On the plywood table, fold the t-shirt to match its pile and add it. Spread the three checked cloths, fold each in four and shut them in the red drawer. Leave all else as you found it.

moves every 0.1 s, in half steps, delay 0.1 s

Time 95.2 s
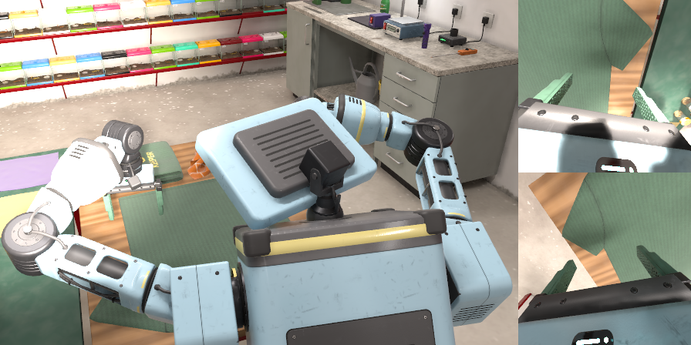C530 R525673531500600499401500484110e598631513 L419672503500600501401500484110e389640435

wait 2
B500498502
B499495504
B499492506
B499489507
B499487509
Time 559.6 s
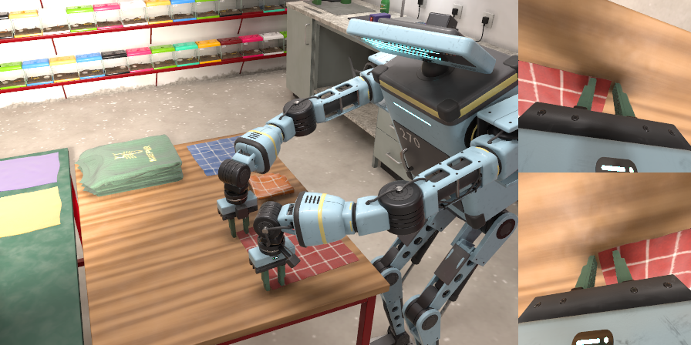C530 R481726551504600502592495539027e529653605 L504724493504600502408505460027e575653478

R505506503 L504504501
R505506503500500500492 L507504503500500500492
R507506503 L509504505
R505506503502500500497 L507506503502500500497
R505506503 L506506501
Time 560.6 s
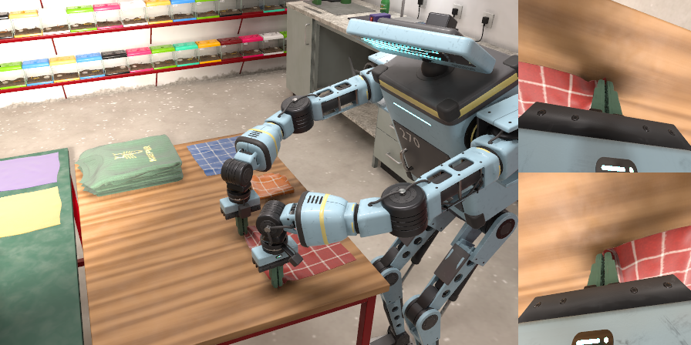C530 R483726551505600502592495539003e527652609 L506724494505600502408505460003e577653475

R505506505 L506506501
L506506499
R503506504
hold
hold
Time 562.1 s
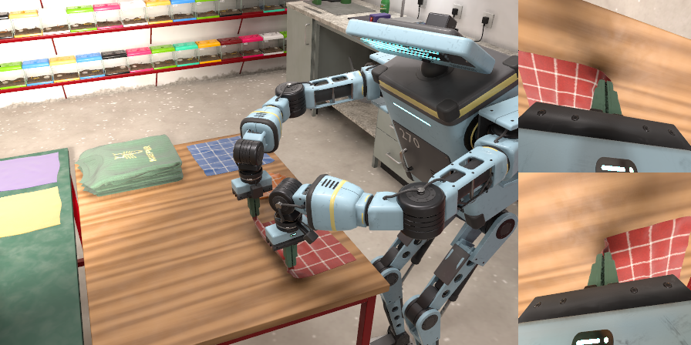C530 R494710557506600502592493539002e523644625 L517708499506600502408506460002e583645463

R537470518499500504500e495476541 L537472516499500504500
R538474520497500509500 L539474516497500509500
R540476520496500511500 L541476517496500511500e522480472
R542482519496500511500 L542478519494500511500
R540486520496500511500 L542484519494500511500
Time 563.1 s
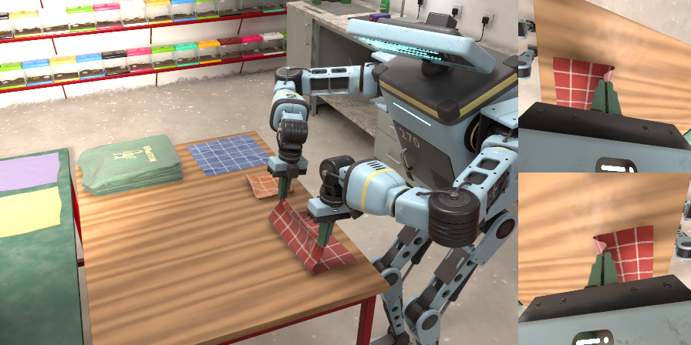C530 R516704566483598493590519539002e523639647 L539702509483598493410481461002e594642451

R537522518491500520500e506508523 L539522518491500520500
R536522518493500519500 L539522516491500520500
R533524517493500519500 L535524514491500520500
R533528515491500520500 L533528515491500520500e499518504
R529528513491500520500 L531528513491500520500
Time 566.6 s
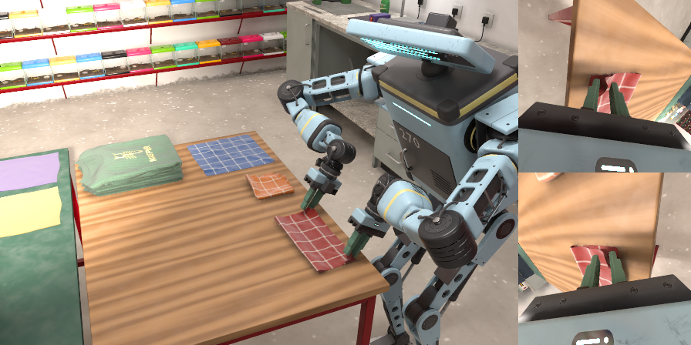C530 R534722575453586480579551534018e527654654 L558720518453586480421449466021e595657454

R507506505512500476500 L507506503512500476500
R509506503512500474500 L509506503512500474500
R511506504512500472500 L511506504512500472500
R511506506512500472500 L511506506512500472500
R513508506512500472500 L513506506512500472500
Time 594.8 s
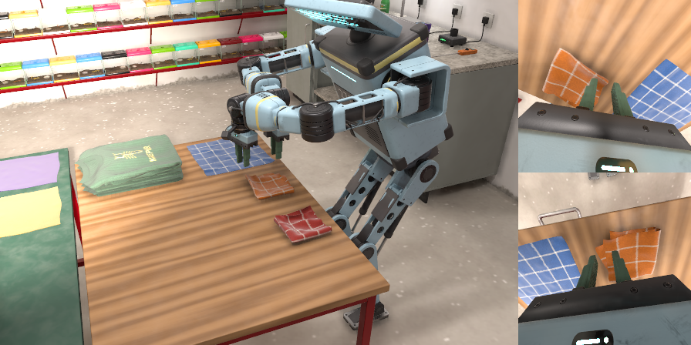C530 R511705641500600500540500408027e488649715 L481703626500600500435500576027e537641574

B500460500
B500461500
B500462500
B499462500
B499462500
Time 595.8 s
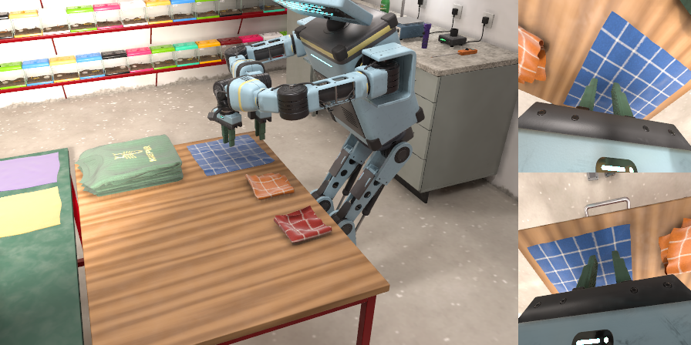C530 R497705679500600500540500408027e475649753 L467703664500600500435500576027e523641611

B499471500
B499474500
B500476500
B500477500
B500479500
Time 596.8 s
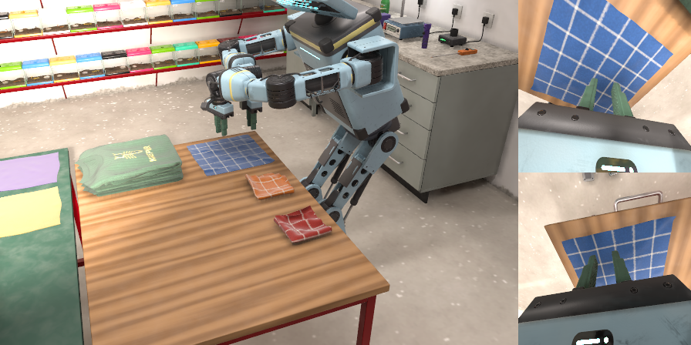C530 R490705700500600500540500408027e467649773 L459703685500600500435500576027e515641632

B500495500
hold
hold
R496498501500496500500 L501500492500496500500
R488498504500490500500 L498500486500492500500
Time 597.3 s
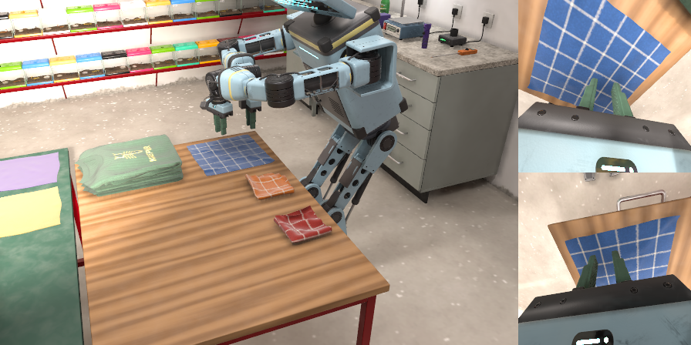C530 R489705701500600500541500409027e467649775 L459703685500600500434500575027e515641633

R481496507500482500500 L497500480500486500500
R477494510500478500500 L497500472500480500503
R473494509500476500500 L496500466500478500500
R471494509500472500500 L496500466500478500500
R469496509500472500500 L497500468500476500500
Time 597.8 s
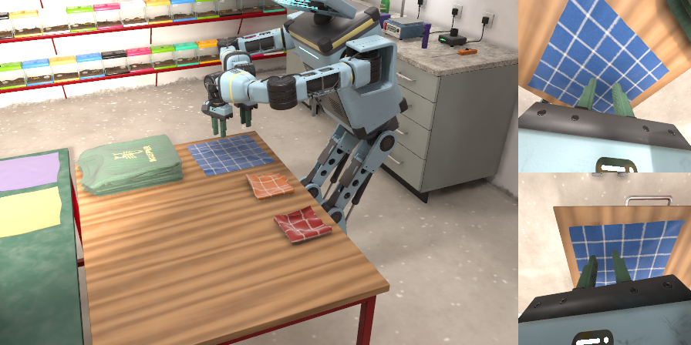C530 R484704703500600500557500418027e466647778 L458703679500600500423500564030e517641630

R467496508500472500503 L494500466500476500500
R466498506500472500500 L494500466500476500500
R466498506500474500500 L494500466500476500500
R466498506502474502500 L495500468500476500500
R464498504502472502500 L495500470500478500500
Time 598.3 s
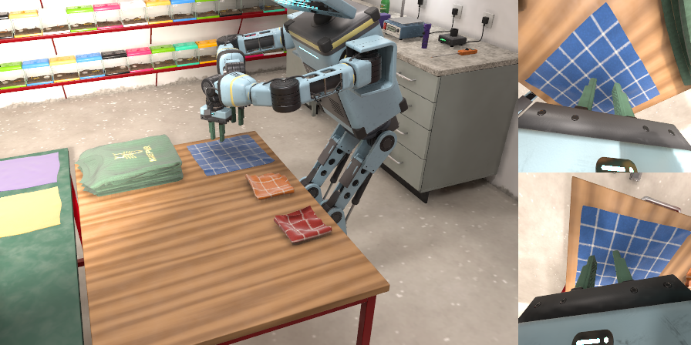C530 R474703705500600500578500437030e466645782 L456703669500600500410500543030e519641624

R464500502500472500500 L495500470500478500500
R464500502500472500500 L495500470500476500500e506494489
R464498500500472500500 L493500473500476500500
R464498500500472500500 L493500473500476500500
R463500498500474500500 L493502473500478500500
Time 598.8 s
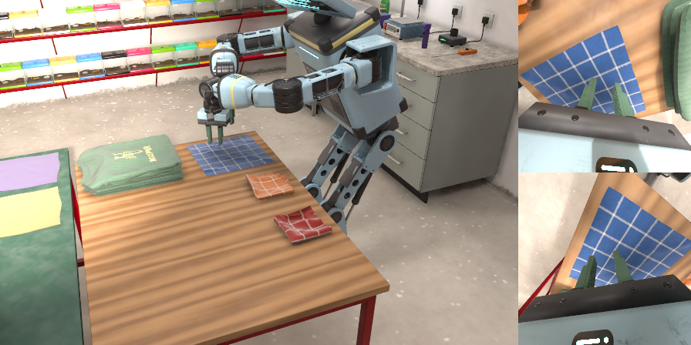C530 R464703706500600500592500460030e465644783 L455703661500600500402500522030e521641622

R463502498500474500500 L493500473500478500500
R463504496500472500500e499490494 L494502475500478500500
R461506496500472502500 L494506475500480500500
R459506495500472502500 L492508475500480500500
R457510495500472500500 L492510475500478500500
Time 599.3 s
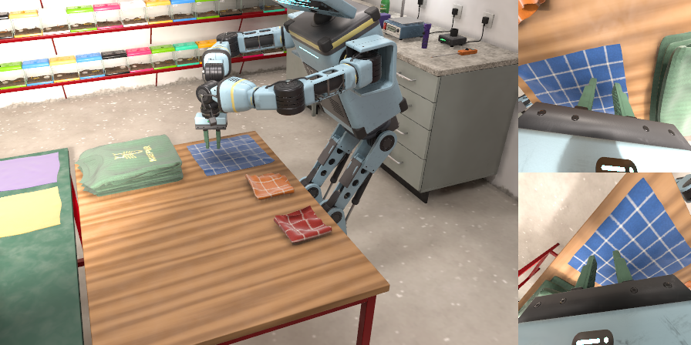C530 R453704705500600500599500485030e465643781 L453704654500600500400500502030e522642620

R456514493500474500500 L492512477500478500500
R456516491500474500500 L492514477500480500500
R454516491500472500500 L492514477500480500500
R452518492500472500500 L492516477498480500500
R454520489500472502500 L492518479498480500500
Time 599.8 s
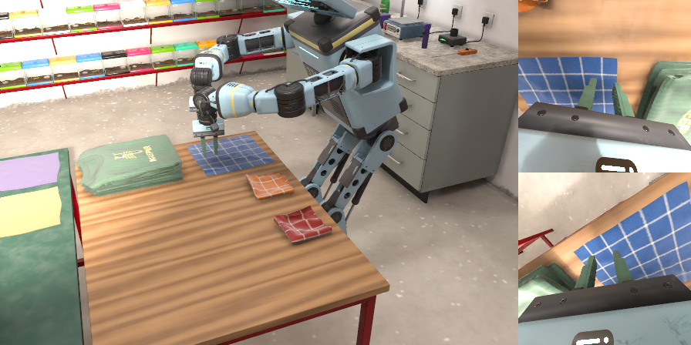C530 R440708703501600500599499512030e466644775 L451708647500600500402500482030e522644620

R454520489500472502500 L491518481500480500500
R454520489500474500500 L491518481500480500500
R456520489500476500500 L493516483500482500500
R466516489500482500500 L494512487500486500500
R477510494500488502500 L495508493500490500500
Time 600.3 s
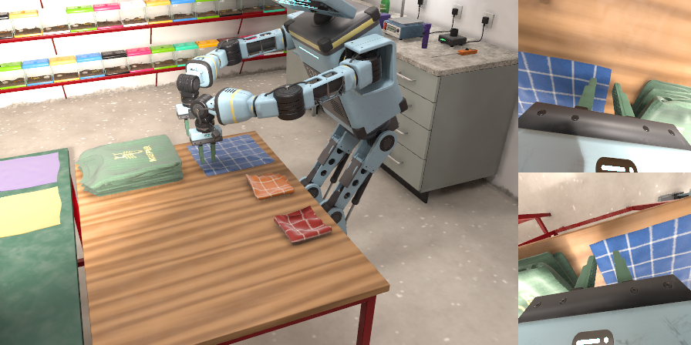C530 R429713700501600501594499534030e468647765 L449712643500600500406500466030e522646622

R489504498
L500502498
R500500500
hold
hold
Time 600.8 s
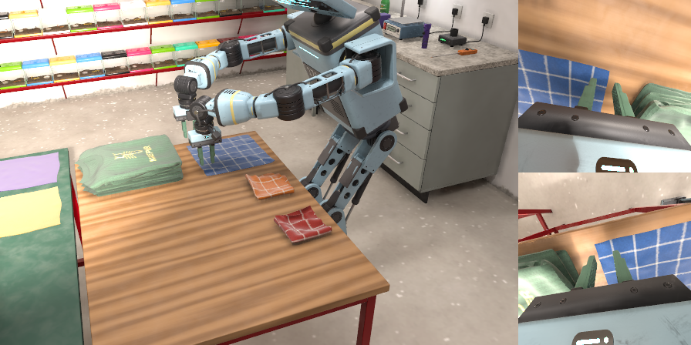C530 R427714700500600501593500536030e468647764 L448713642500600500407500464030e522647622

hold
R498500500 L500500502
hold
L500500502
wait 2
R496506499500498498500 L500504500
R493514497 L502510498502498498500e498498502
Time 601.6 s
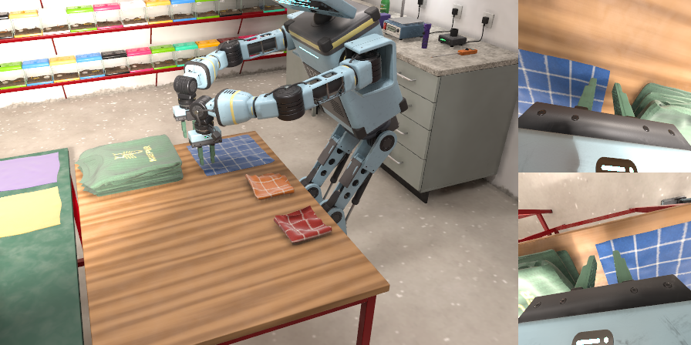C530 R427714700500600501593500536030e468647763 L448713643500600500407500464030e522647622

R491522497501498496500 L502518498
R491526497503498495500 L500522498501498496500
R493528497501498496500 L502526498501498496500
R496528499 L502528500
R498530500 L500528500
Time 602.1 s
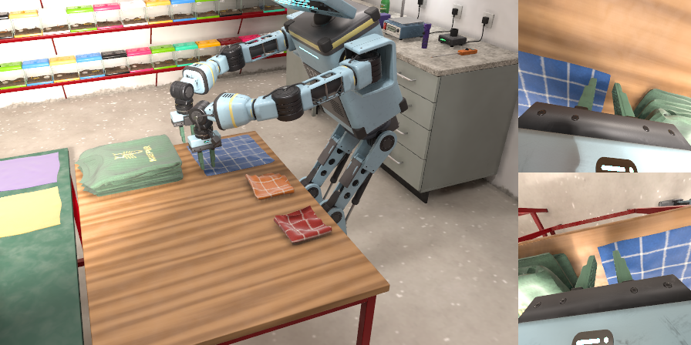C530 R425721699504600502592496538030e471651756 L449718642503600501408504462030e521650625

R500530500502500500500 L498528500500500498500
R500524500 L500526500
R500518498500500500500 L500520500
R500510500
L500504500
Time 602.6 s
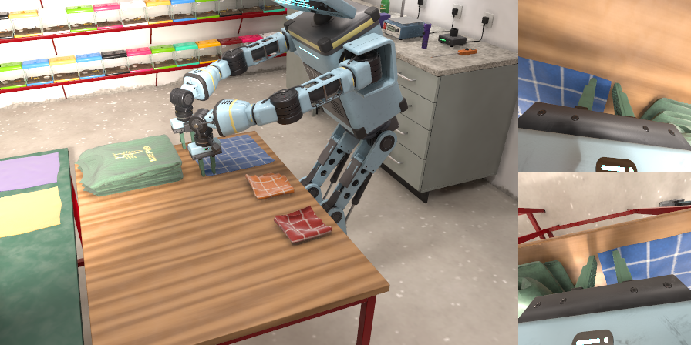C530 R425726699504600502592496538030e473653754 L449724642504600501408504462030e520652627

hold
hold
R502508502500500500496 L502504500500500500497
R505508503500500500492 L504504501500500500492
R505508503 L506504501
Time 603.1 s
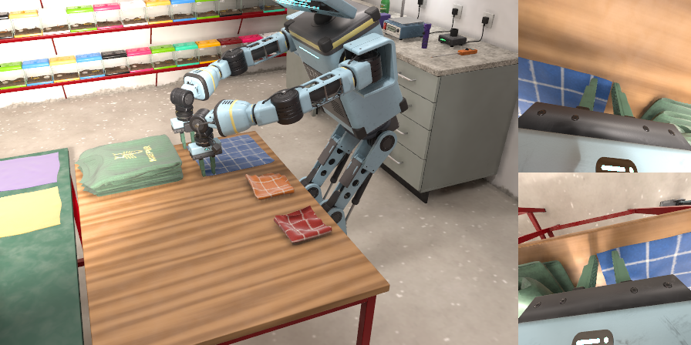C530 R425726699504600502592496538022e472653755 L449724642504600501408504462022e520652626

R505508503500500498493 L504504501500500500494
R505508503 L504504501
R505508503500500500497 L504504501500500500496
R507508505 L505504503
R505508505502500500496 L504504501500500500497
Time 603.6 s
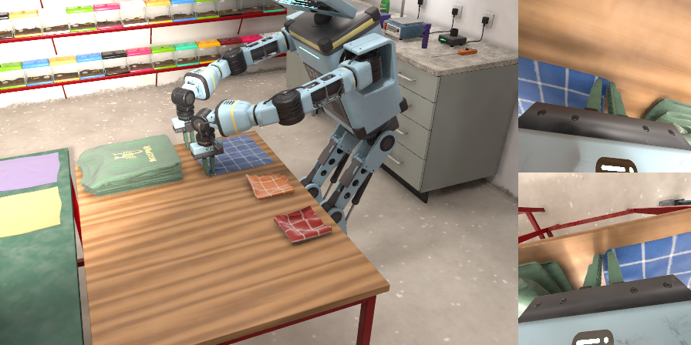C530 R426726700504600501592496538012e472654757 L450724643504600501408504462012e521652625

R505508503e499496504 L506504501
R505508503500500500497 L504504501500500500497
R507508505 L504504501
L505506503
R505508503 L504506501
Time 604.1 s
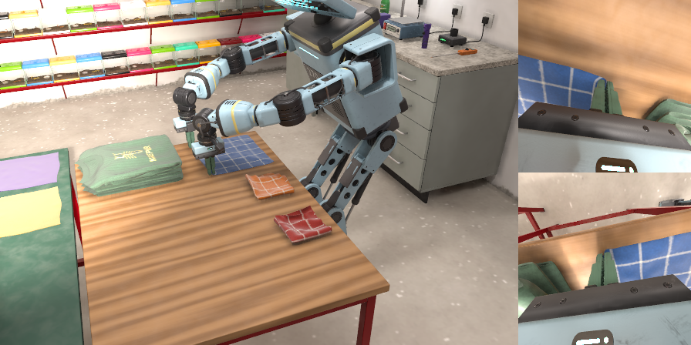C530 R427726700504600501592496538002e471653759 L451724643503600501408504462003e522653623

R505508503 L504506501
hold
hold
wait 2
R505500503 L504496501502500498500
R507490505502500498500 L509488503
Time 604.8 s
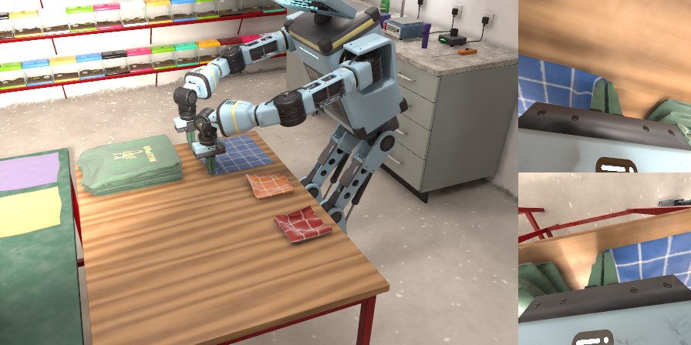C530 R428726700504600501592496538002e470653760 L452724644503600502408504462003e522653623

R511474506502500498500 L511474502501500496500
R515460508501500496500 L517462505e505474483
R522456511502500498500 L522458511
R526458512 L526460510
R530460511 L528460512
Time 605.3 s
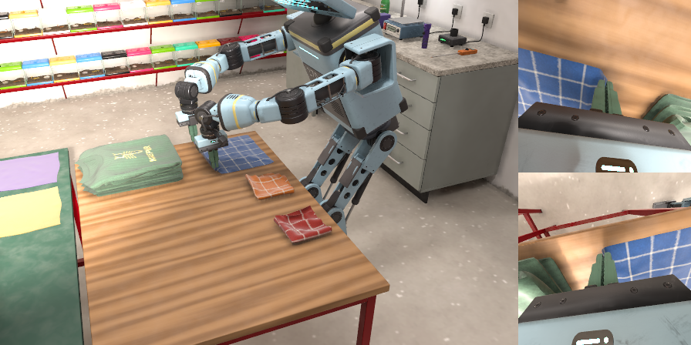C530 R432718702506600503592494538002e468648767 L456716645506600502408506462002e525647617

R533460513 L533460513
R535464516 L535464514
R537468516 L537470516
R537472514499500504500e494480537 L539472516498500502500
R539474516495500509500 L539474514497500509500
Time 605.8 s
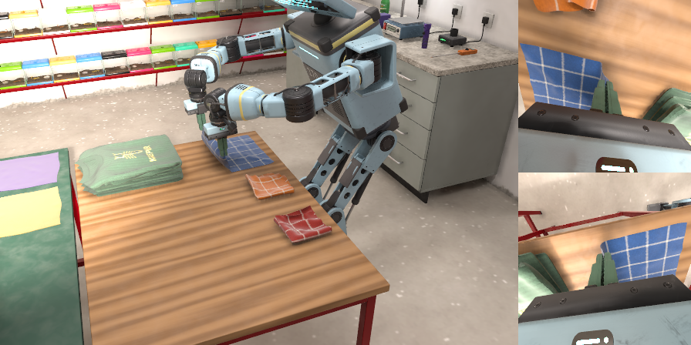C530 R442708706505600503592494538002e466644778 L466706649505600502408506462002e530643609

R541476517496500511500 L539476516496500511500
R541480517496500511500 L541480517496500511500e524484474
R541486517496500511500 L541486517496500511500
R541492517494500511500 L541492517496500511500
R541502515494500515500 L541500517494500515500
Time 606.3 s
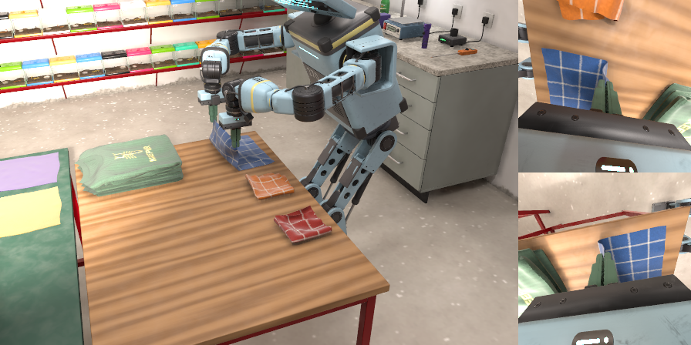C530 R453702711494600498592506538002e465641789 L477701653494600498408494462002e537640602

R541510517493500517500 L541508517493500517500
R541514515491500518500e503502530 L541516515491500518500
R539518516493500517500 L539518516491500518500
R539522516493500519500 L539520518493500519500
R539524516491500520500 L539522516493500519500e511512494
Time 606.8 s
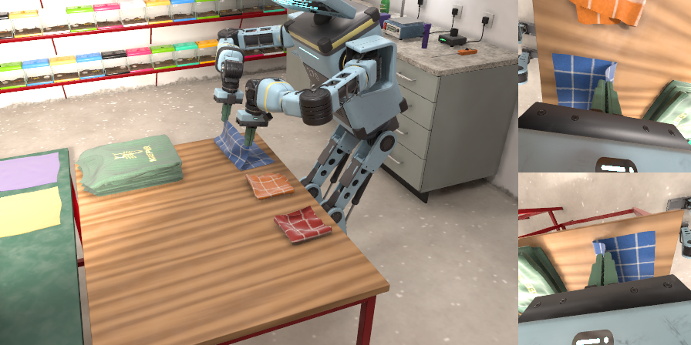C530 R464705715478597491590524537002e466643796 L488704658477597490410475463002e542643598

R537524514491500520500 L537526514491500520500
R533526513491500520500 L533526513491500520500
R529530513493500519500 L531528513491500520500
R526528510493500519500 L526528512493500517500
R521524507494500515500 L520524509494500513500
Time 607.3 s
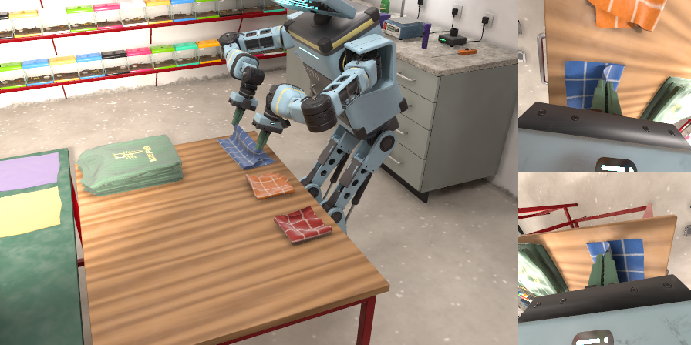C530 R473712719460590484583543534002e468650798 L497711661460590483417456466002e543649599

R513518506495500509500 L513516504495500509500
R505510503497500505500 L507510503499500504500
hold
hold
L500500500500500500500
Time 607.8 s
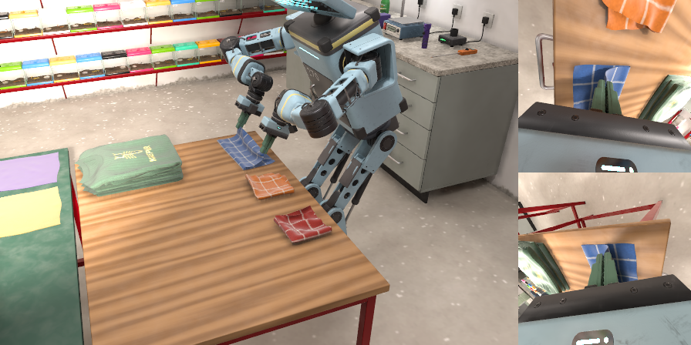C530 R476716720454587481580549533002e469653798 L500714662454587481420451467002e543652599

R502500500 L502500500
R506508499499500504500 L506508499499500504500
R510516500497500507500 L512518500497500507500
R511520502497500507500 L514520502497500507500
R511522502497500509500 L512520502497500509500
R512522502497500509500 L514520502497500509500
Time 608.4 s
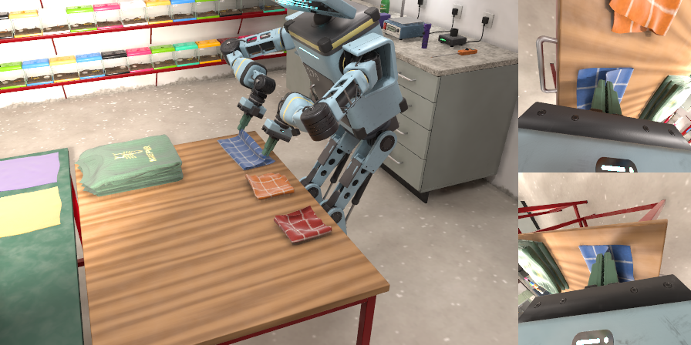C530 R478719720450584480578554532002e470657797 L502717663450584480422446468002e544656600

R512520502497500507500 L512518502497500507500
L508512501
R502504500 L502504500498500502500
hold
hold
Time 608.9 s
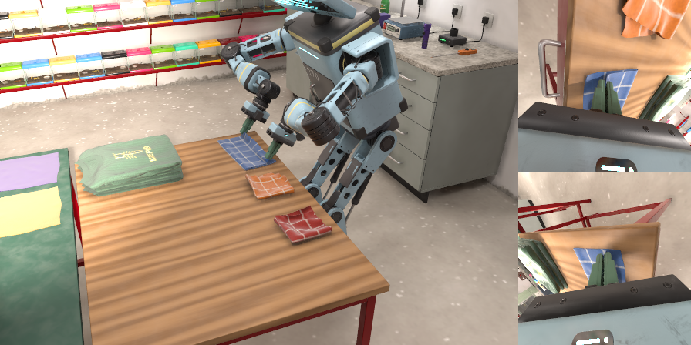C530 R480722720447582479576557531002e470660797 L504720663447582478425442469002e545659601

hold
hold
R502498502500500498516 L502498502502500498516e496490501
R504494501502500498500 L504496501501500496500
L502496502
hold
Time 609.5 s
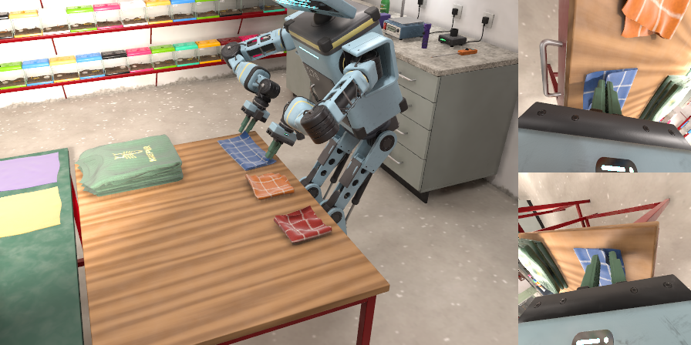C530 R480721720448583479577556532018e470659796 L505720663448583478424444468002e544657601

hold
R500500502
hold
hold
hold
R502502500501500494500 L502500500503500495500
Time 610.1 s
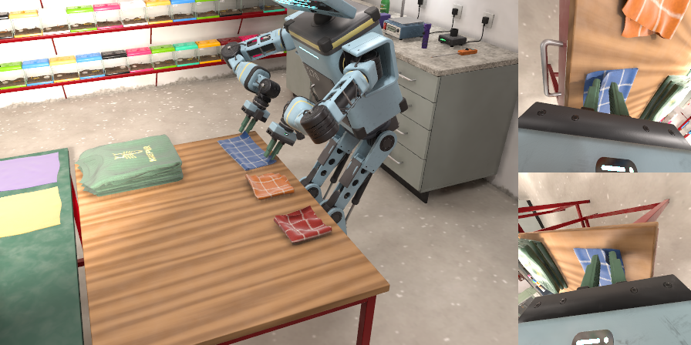C530 R480721720448583479577556532018e470659797 L505720663448583479424444468018e544657601

R502502500504500489503 L502502500504500489503
R502502502508500485500 L504502501507500483500
R507504503509500478500e494482501 L507504503509500478500
R507506503510500474500 L507506503510500474500
R509506503512500472500 L509506503512500472500
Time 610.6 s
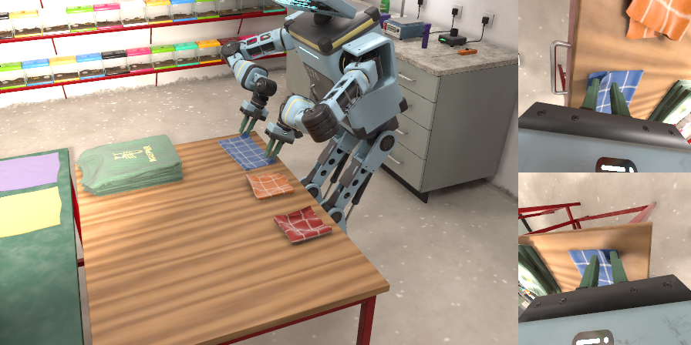C530 R482722721460590484584543534021e469656797 L506721663461590484416457466021e545654599

R509506505513500471500 L511506502512500472500
R511506506512500472500 L513506504512500474500
R515506506512500472500 L513506506512500474500
R517506507512500474500 L517506507512500472500
R522502509510500476500 L522502511510500474500
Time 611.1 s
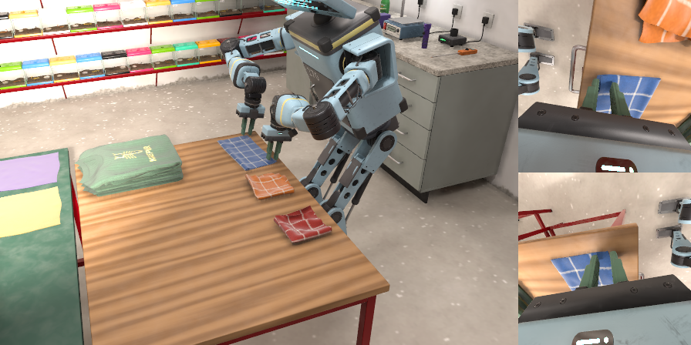C530 R485724722486599495592515537021e469654797 L509722665486599494409484462021e545652598

R526498512509500478503 L526496512509500480503
R522492511506500485500 L522490509506500487500e500490498
R515484508503500493500 L515484506505500491500
R509478503502500498500 L507478505
R504476501 L504476501
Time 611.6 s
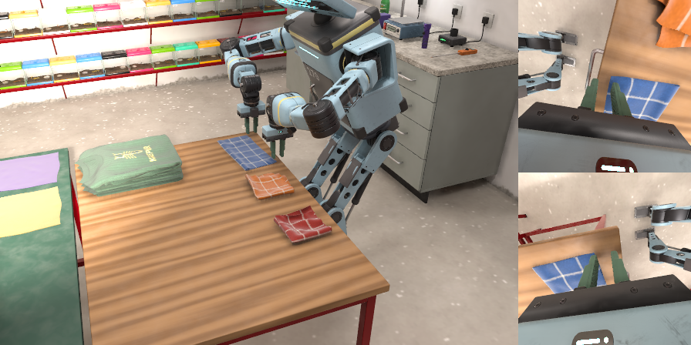C530 R490721724500600500593500538024e469653797 L514720667500600500407500462024e545650598

R502476500 L502478500
R500482500500500500503 L500482500500500500503
R500490502 L500490500
hold
R500500500
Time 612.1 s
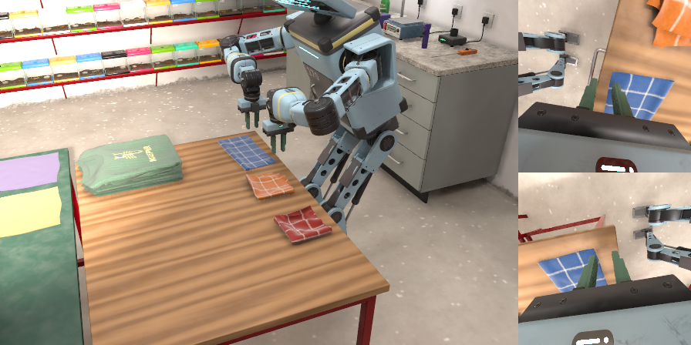C530 R491717725500600500593500538027e468651798 L515715667500600500408500462027e545648597

hold
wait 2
R496496499500494500500e496490499 L498494502500496500500
R494490499500488500500e496484499 L496488503500490500500
R488482498500484500500 L493482505500482500500
R483476497500478500500 L489478510500476500500
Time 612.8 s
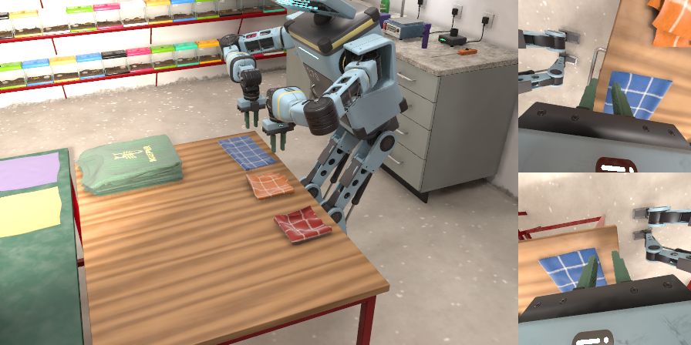C530 R490715724500600500590500543027e468648797 L514713667500600500410500457027e545648598

R481476497500474500500 L488476512498474500500
R481474497500472500503 L488474514498472500503
R481474497502472500500 L488474514500472500500
R481476495502472500500 L486476514500472500500
R481482495500472500500 L487480516500472500500e480488513
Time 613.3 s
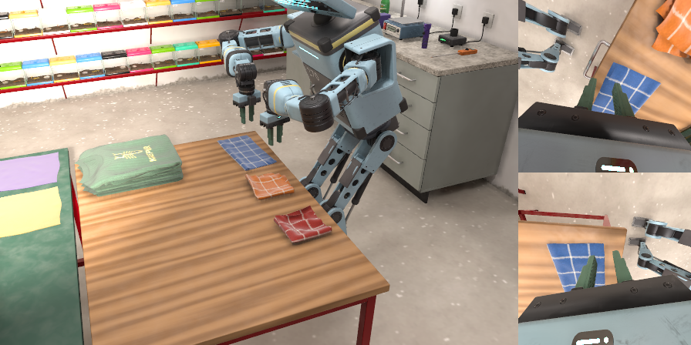C530 R485709724500600500578500562030e467644798 L511707671500600500422500438030e541647600

R481486495500472500500 L487484518500472500500
R479488495500472500500 L487488520500472500500
R481492493500472500503 L485492521500472500503
R480496491500472500500 L484498523500472500500
R480498491500472500500 L484500523500472500500
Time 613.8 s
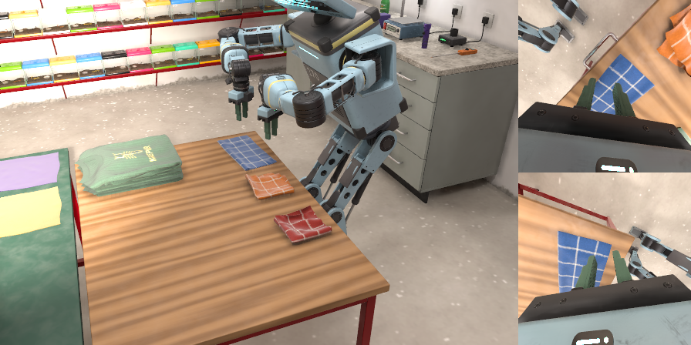C530 R479705722500600500557500582033e466641797 L507703676500600500443500418033e534646605

R481500493500472500500 L484500525500472500500
R479500493500472502500 L484500525500472500500
R478500491500472502500 L484500527500472500500
R480502491500472500500e498492490 L483500529500472502500
R481502493500472500500e499492492 L483502531500472502500
